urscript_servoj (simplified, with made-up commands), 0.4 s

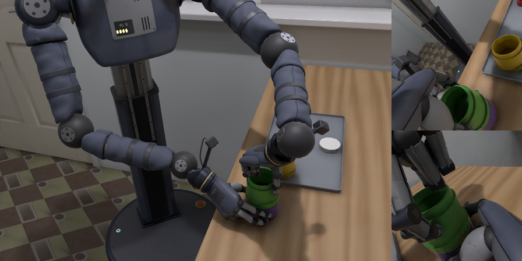R joints 26 2 -61 69 -15 -21 112, 537 176 23, 13 84 -53, 99 -15 1, 77, tips 15 1 125, 23 92 125, 6 93 125, -10 43 56, -22 42 51. L joints 65 19 -69 49 90 -110 -135, 538 181 103, 0 -1 -100, 97 26 0, 68, tips 16 -6 124, 23 -89 126, 6 -89 125, -10 -43 56, -22 -42 51. Torso joints 811. Base. Camera 1180 -167 792, -78 23 -59, 34 94 -8
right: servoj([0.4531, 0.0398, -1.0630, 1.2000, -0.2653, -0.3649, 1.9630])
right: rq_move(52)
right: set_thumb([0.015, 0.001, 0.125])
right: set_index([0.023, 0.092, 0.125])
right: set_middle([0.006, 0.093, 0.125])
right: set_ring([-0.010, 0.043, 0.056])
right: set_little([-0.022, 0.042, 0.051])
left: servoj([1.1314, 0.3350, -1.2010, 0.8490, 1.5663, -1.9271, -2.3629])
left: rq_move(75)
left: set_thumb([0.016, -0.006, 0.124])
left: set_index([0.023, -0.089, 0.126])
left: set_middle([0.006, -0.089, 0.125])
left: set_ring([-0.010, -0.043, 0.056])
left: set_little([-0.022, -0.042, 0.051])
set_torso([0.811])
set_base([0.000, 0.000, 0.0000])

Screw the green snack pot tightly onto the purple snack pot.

right: servoj([0.4556, 0.0362, -1.0652, 1.1904, -0.2624, -0.3602, 1.9634])
right: rq_move(91)
right: set_thumb([0.015, 0.015, 0.125])
right: set_index([0.023, 0.084, 0.126])
right: set_middle([0.006, 0.085, 0.125])
right: set_little([-0.021, 0.041, 0.052])
left: servoj([1.2574, 0.2706, -1.5420, 0.8427, 1.6091, -1.9333, -2.7761])
left: rq_move(115)
left: set_thumb([0.014, -0.039, 0.120])
left: set_index([0.023, -0.075, 0.126])
left: set_middle([0.006, -0.073, 0.123])
left: set_little([-0.021, -0.041, 0.052])
set_torso([0.812])
set_base([0.000, 0.000, -0.0003])
